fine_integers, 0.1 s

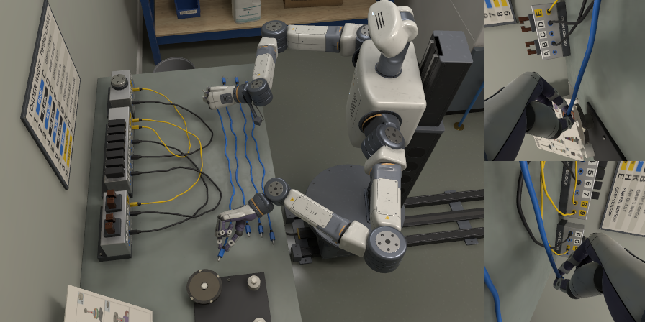R 624 -45 77, 51 -67 -54, 83 56 9, 0, tips 14 34 126, 17 52 126, 7 44 67, -10 41 59, -21 41 54. L 525 519 77, 25 80 -54, -97 24 -9, 0, tips 13 -37 124, 16 -57 126, 6 -44 67, -10 -42 60, -22 -41 54. Base. Camera 420 1077 1322, 5 -57 -82, -100 -6 -2
62380,-4542,7733,10714,18999,-4738,0,1394,3357,12584,1732,5227,12580,675,4379,6667,-1003,4139,5890,-2121,4050,5358,52508,51913,7739,-14094,17189,6652,0,1294,-3656,12426,1591,-5655,12596,650,-4388,6706,-1003,-4179,5957,-2161,-4077,5386,0,0,0

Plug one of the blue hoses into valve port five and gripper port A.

62356,-4634,7797,10701,19005,-4774,0,1557,4587,12280,1780,4449,12338,674,4427,6635,-1017,4129,5873,-2118,4094,5311,52491,51857,7781,-14115,17180,6682,0,1421,-4207,12306,1695,-5024,12381,647,-4388,6673,-1016,-4181,5903,-2103,-4077,5353,4541,795,-1
